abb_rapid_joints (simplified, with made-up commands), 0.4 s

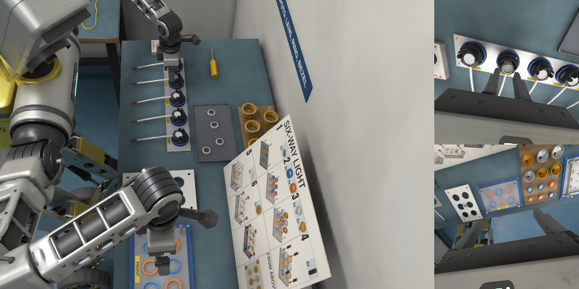R joints 14 110 9 115 -62 102 -153, 301 -390 311, 0 0 -100, 0 -100 0, 110. L joints 93 73 -110 123 81 -75 50, 347 299 53, 0 0 -100, -1 -100 0, 29. Torso joints 339. Base. Camera 318 -680 1081, 12 55 -83, 99 -11 7
T_ROB_R: MoveAbsJ [14.3,110.3,8.7,114.8,-61.6,101.8,-153.2], v10, fine, tool0;
T_ROB_R: g_MoveTo 110.0;
T_ROB_L: MoveAbsJ [92.5,72.8,-110.2,122.6,80.7,-74.6,50.4], v10, fine, tool0;
T_ROB_L: g_MoveTo 28.9;
Set_torso [339.4];
Set_base [0.0,0.0,0.0];

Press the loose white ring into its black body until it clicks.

T_ROB_R: MoveAbsJ [14.4,110.3,8.7,114.9,-61.6,101.9,-153.2], v10, fine, tool0;
T_ROB_L: MoveAbsJ [92.8,71.5,-109.2,120.5,81.9,-75.1,49.4], v40, fine, tool0;
T_ROB_L: g_MoveTo 5.8;
